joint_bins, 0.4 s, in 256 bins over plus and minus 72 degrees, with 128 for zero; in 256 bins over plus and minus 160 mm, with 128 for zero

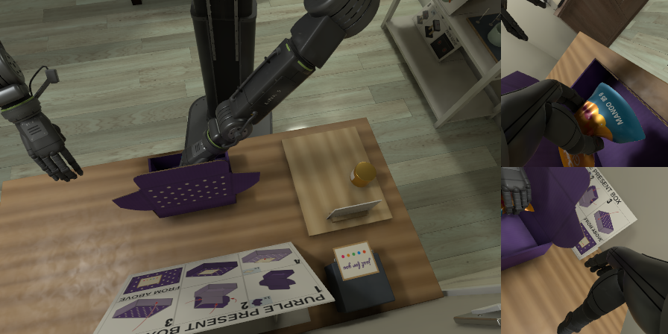R joints 104 68 -118 101 94 -37 -2, 540 -298 1013, 0 0 -100, 84 55 0, 81, tips 13 -10 103, 18 89 104, 3 90 105, -11 90 102, -24 88 86. L joints 102 9 -141 90 99 -5 -3, 514 -29 903, 14 3 -99, -23 97 0, 38, tips 13 -10 105, 17 -62 105, 3 -60 105, -11 -57 102, -23 -57 92. Torso joints 788. Base. Camera 839 91 1636, -41 1 -91, -2 100 2

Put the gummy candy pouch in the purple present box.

128 128 127 128 128 128 128 255 128 128 128 128 128 128 128 128 128 128 128 128 128 128 128 99 134 148 111 109 117 122 111 128 128 128 128 128 128 128 128 128 128 128 128 128 128 128 129 128 128 128
